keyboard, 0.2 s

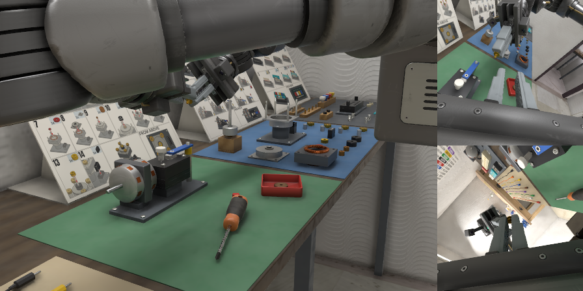R -53 140 877, -43 33 -84, 59 81 2, 7. L -63 122 787, 45 29 85, 88 -30 -36, 18. Base. Camera 345, 0 26 96, 100 1 0

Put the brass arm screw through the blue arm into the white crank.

R> a6 f10 i15 q9 j12 x7 L> d2 f3 s10 i4 e8 j20
